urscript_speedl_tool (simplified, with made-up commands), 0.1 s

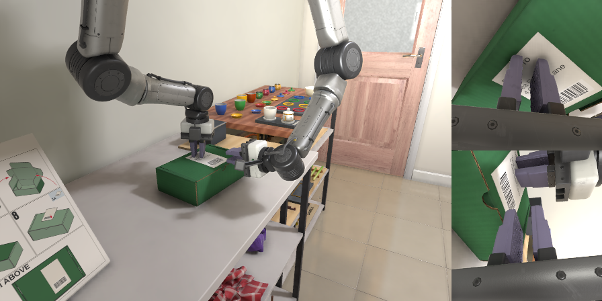R 17 351 832, -79 13 60, -10 -99 8, 14. L -91 369 905, -2 100 1, 99 3 -13, 14. Base. Camera 457, 0 37 93, 100 1 0

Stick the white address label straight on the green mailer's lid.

right: speedl(in_tool([-0.101, 0.083, -0.194, 0.00, 0.00, 0.00]), a=5)
right: rq_move(146)
left: speedl(in_tool([-0.035, 0.057, -0.035, 0.00, 0.00, 0.00]), a=5)
left: rq_move(218)
set_base([0.000, 0.000, 0.00])
